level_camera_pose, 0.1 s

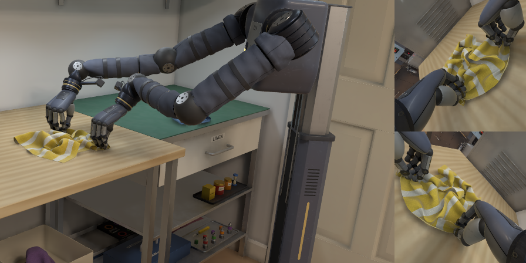R -411 522 1640, 0 100 -1, -37 -1 -93, 0, tips 15 32 123, 21 45 124, 5 45 124, -13 47 122, -28 49 109. L -257 521 1537, -2 100 -1, 82 2 57, 0, tips 17 -47 123, 25 -58 125, 4 -53 124, -12 -51 122, -27 -54 109. Base. Camera 1336, 3 28 96, 100 -9 0
R397631660500600499463499407000t500500500i500500500m500500500r500500500l500500500 L436630634498600499582502557000t500500500i500500500m500500500r500500500l500500500 B500500500

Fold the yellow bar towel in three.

Rt504535484i497483491m500492495l500501500 L436631634499600499583501557000t503467481i495519491m500508497r500499500
